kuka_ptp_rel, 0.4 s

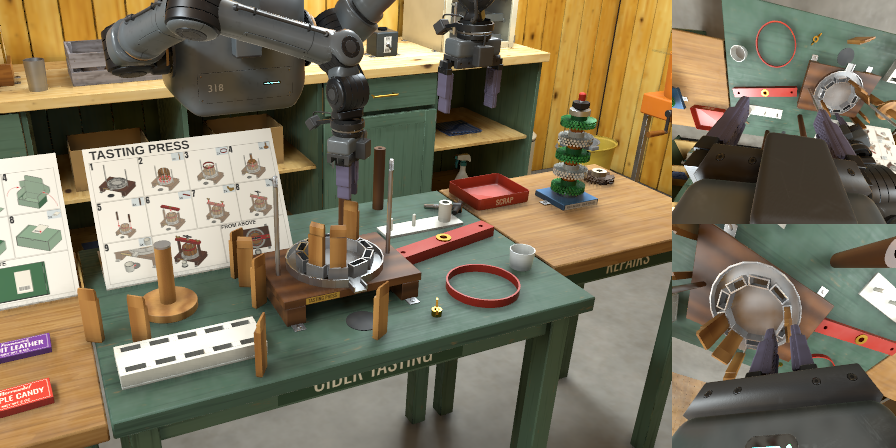R joints 113 -10 -109 90 -67 22 150, 400 117 980, 1 1 -100, -66 75 0, 21. L joints 145 32 -140 89 -78 44 131, 518 315 1175, 0 0 -100, 0 -100 0, 94. Torso joints 549. Base. Camera 1594 -433 1518, -83 36 -42, 40 92 1

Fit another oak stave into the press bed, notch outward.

R: PTP_REL {A1 6.40, A2 10.53, A3 -2.58, A4 16.92, A5 5.49, A6 -0.17, A7 -29.30}
R: GRIP(29.9)
L: PTP_REL {A1 0.08, A2 -0.10, A3 -0.07, A4 -0.17, A5 -0.10, A6 0.12, A7 -0.19}
SET_torso({t1 -0.9})
